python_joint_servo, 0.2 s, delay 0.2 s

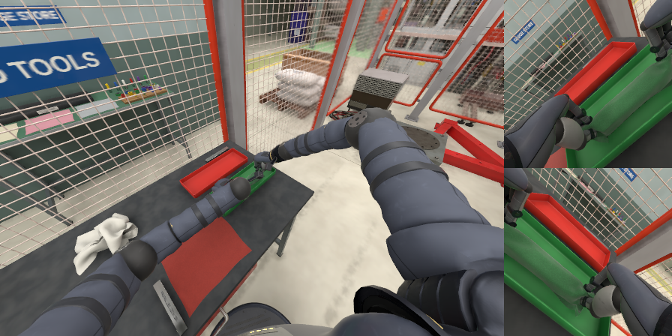R joints 95 25 -148 65 17 10 98, 678 -206 876, 8 4 -100, 79 60 8, 0, tips 15 39 124, 22 52 126, 3 45 124, -13 47 122, -27 49 109. L joints 47 1 -70 78 2 -95 87, 569 -29 879, 8 4 -100, -91 -41 -9, 0, tips 16 -37 125, 22 -52 126, 2 -49 126, -12 -47 122, -28 -49 109. Torso joints 765. Base. Head -15 45. Camera 129 -21 1479, 68 -18 -71, -26 -97 0
right.servo_j([1.657, 0.440, -2.579, 1.135, 0.290, 0.179, 1.708])
right.gripper.move(0.000)
right.move_thumb(0.015, 0.039, 0.124)
right.move_index(0.022, 0.052, 0.126)
right.move_middle(0.003, 0.045, 0.124)
right.move_ring(-0.013, 0.047, 0.122)
right.move_little(-0.027, 0.049, 0.109)
left.servo_j([0.826, 0.020, -1.217, 1.369, 0.032, -1.664, 1.515])
left.gripper.move(0.000)
left.move_thumb(0.016, -0.037, 0.125)
left.move_index(0.022, -0.052, 0.126)
left.move_middle(0.002, -0.049, 0.126)
left.move_ring(-0.012, -0.047, 0.122)
left.move_little(-0.028, -0.049, 0.109)
torso.move(0.765)
base.move(0.000, 0.000, 0.000)
head.move(-0.260, 0.786)

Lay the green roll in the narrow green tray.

right.servo_j([1.644, 0.432, -2.577, 1.114, 0.293, 0.187, 1.706])
right.move_thumb(0.020, 0.072, 0.106)
right.move_index(0.019, 0.029, 0.115)
right.move_middle(0.005, 0.037, 0.120)
left.servo_j([0.824, 0.020, -1.217, 1.355, 0.031, -1.649, 1.515])
left.move_thumb(0.020, -0.074, 0.105)
left.move_index(0.019, -0.029, 0.115)
left.move_middle(0.005, -0.039, 0.120)
left.move_ring(-0.012, -0.048, 0.122)
head.move(-0.259, 0.787)
